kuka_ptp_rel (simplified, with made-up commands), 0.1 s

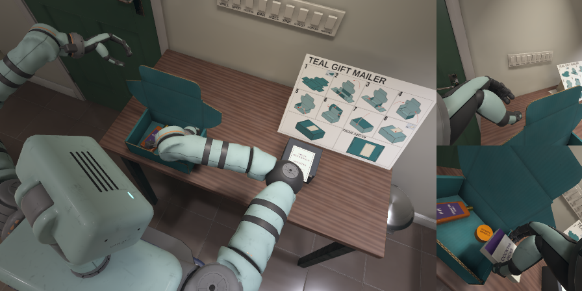R joints 91 34 -67 118 94 -126 139, 462 10 921, 0 -1 -100, 100 2 0, 51, tips 13 7 104, 17 71 105, 3 71 105. L joints 54 82 -16 104 115 -59 62, 567 255 1109, 12 -71 -70, -99 0 -17, 26, tips 12 -20 104, 18 -58 105, 3 -58 105. Torso joints 180. Base. Camera 91 -223 1686, 46 17 -87, 38 -93 2

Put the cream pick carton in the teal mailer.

R: PTP_REL {A1 1.41, A2 -4.24, A3 -0.66, A4 -4.08, A5 0.00, A6 -0.41, A7 0.95}
R: GRIP(36.1)
L: PTP_REL {A1 0.05, A2 0.02, A3 -0.01, A4 0.01, A5 0.01, A6 -0.02, A7 0.04}
L: GRIP(25.7)
